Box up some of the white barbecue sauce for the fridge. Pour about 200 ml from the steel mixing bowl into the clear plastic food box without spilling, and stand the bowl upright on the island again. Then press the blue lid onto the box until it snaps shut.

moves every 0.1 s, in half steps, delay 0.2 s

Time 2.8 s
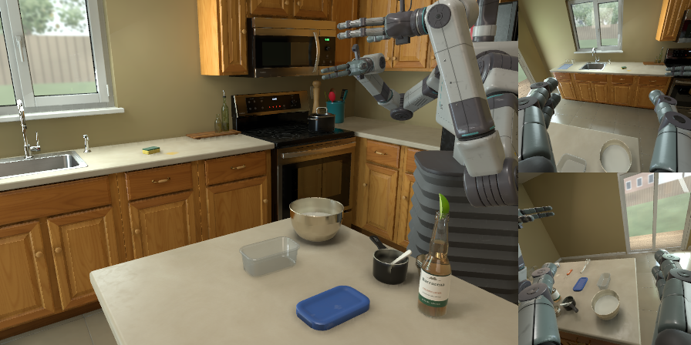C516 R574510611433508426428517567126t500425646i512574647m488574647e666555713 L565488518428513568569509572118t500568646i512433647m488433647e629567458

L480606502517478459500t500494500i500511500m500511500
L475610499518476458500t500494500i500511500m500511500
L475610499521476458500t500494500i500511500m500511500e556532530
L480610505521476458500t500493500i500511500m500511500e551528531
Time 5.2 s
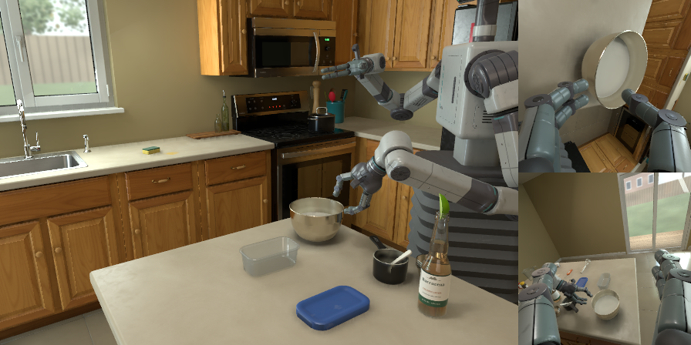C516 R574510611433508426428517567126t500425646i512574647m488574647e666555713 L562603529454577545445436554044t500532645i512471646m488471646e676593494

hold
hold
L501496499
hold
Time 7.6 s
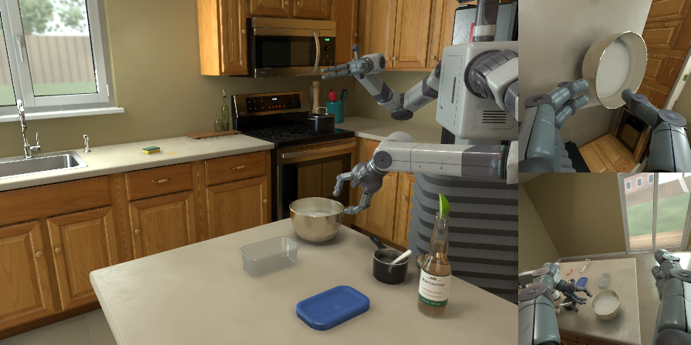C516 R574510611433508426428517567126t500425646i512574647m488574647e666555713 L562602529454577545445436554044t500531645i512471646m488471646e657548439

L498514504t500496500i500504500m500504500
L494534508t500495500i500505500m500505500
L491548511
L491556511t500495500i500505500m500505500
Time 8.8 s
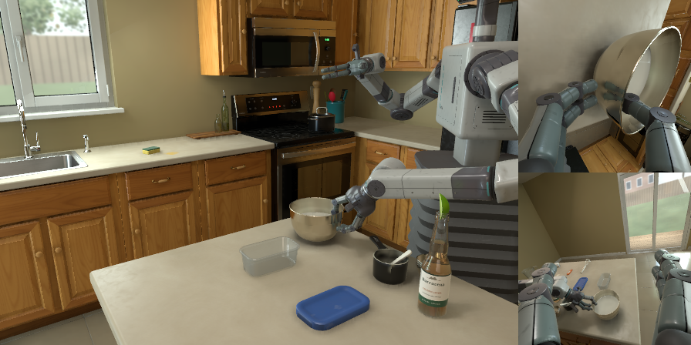C516 R574510611433508426428517567126t500425646i512574647m488574647e666555713 L560620532454576545446436554019t500520645i512483646m488483646e654556443

Lt500501500i500505500m500505500
Li500505500m500505500
Li500505500m500505500
Li500505500m500505500
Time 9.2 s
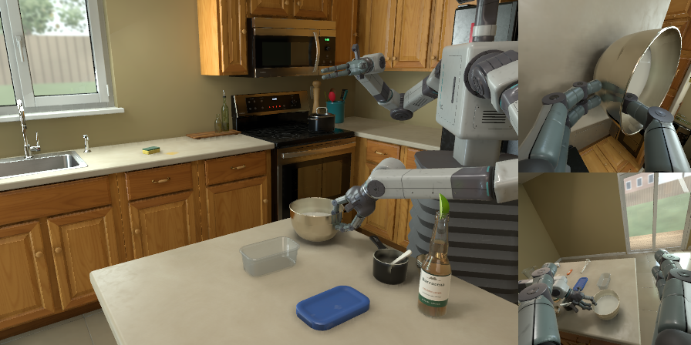C516 R574510611433508426428517567126t500425646i512574647m488574647e666555713 L559620532454577545446436554013t500519645i512489647m488489647e654556443

Li500505500m500501500
L501496501t500488496i500508496m500509496
Lt500476489i500517491m500517491
Lt500468482i500524485m500525485
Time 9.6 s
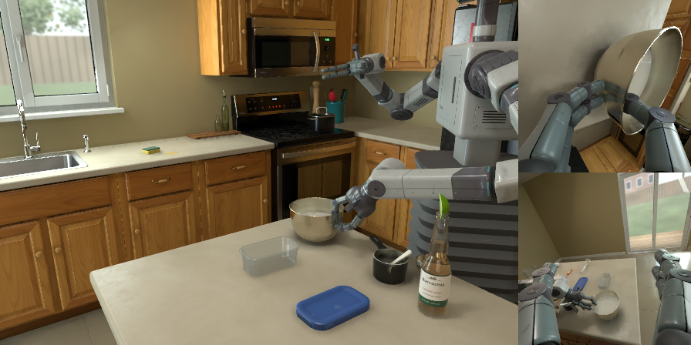C516 R574510611433508426428517567126t500425646i512574647m488574647e666555713 L560621532454577545445436554011t500520645i512492647m488491647e654556443

Lt500472485
Lt500476487i500526485m500526485
L501486501
L501476501
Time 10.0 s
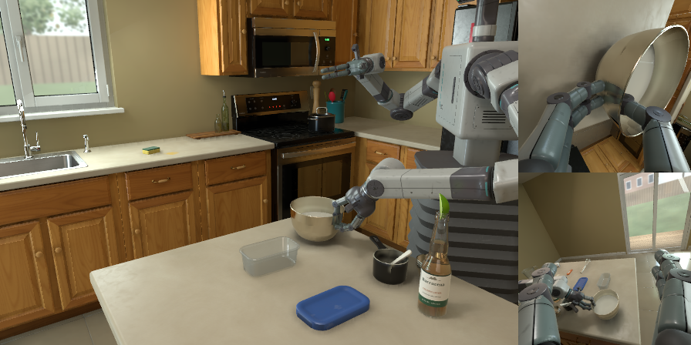C516 R574510611433508426428517567126t500425646i512574647m488574647e666555713 L560621532455578544445437555001t500511642i512493646m488493646e654557443

L501464504
L503452503
L504446502505500506500
L504456502
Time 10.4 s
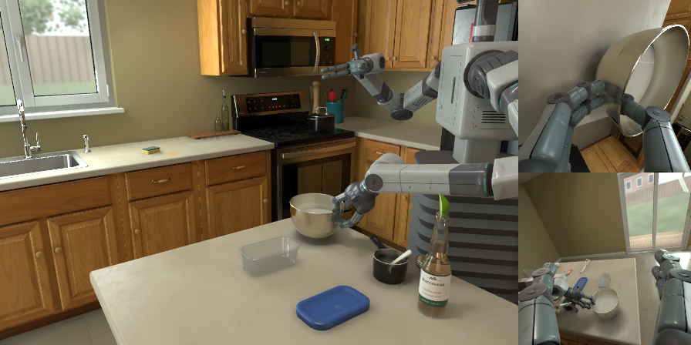C516 R574510611433508426428517567126t500425646i512574647m488574647e666555714 L560617532456578544444438555001t500511642i512493646m488492646e653555443

L504472502
L501484501t500478488i500527484m500527485
L501490501
hold
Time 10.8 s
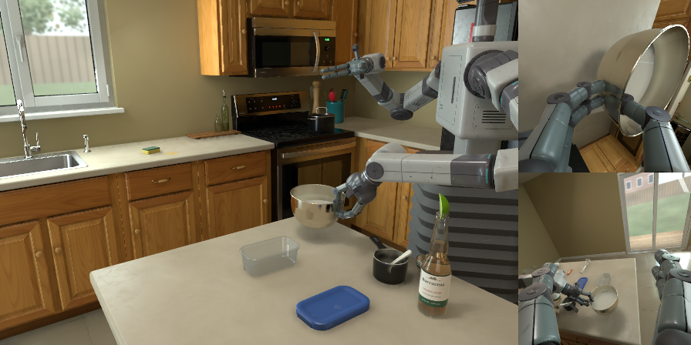C516 R574510611433508426428517567126t500425646i512574647m488574647e666555714 L560610532455577544445437554001t500511642i512493646m488493646e653552441

hold
L504492502505500506500
hold
hold
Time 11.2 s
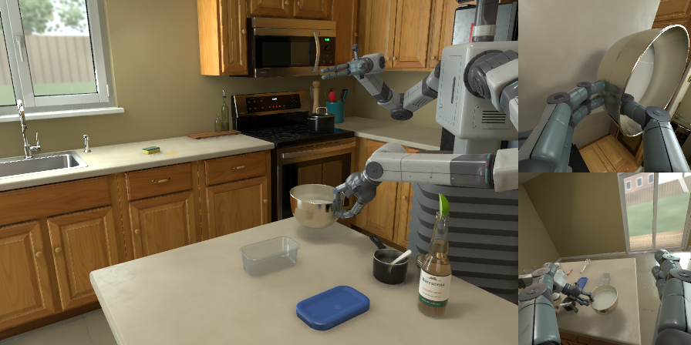C516 R574510611433508426428517567126t500425646i512574647m488574647e666555714 L560610532455577544445437554001t500511643i512493646m488493646e653552441

L500490500
L497488494503500503500
L493484487501502501500
L489480474500502500500
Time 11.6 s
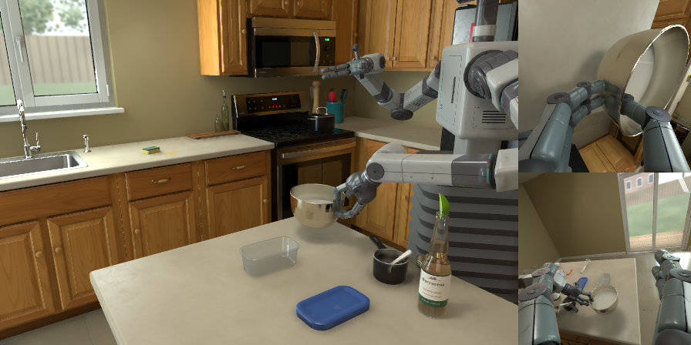C516 R574510611433508426428517567126t500425646i512574647m488574647e666555714 L559610531455577545445436554001t500511643i512493646m488493646e653551440

L485476464499504499500
L480474450497504497500t500479489i500527483m500527484
L476470440496506498500e492470491
L474468431494506497500e495474494
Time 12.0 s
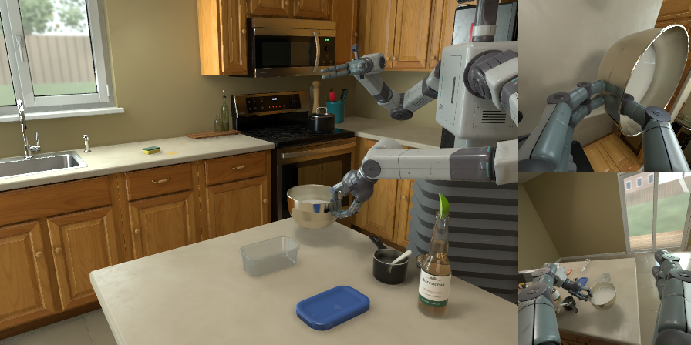C516 R574510611433508426428517567126t500425646i512574647m488574647e666555714 L556607524459580543444440557001t500511643i512493646m488493646e651546438

L474468429496506496500e497484497
L474466429496508496500e494488500
L472466424493508496500e489486500
L472464424490506495500e480480499
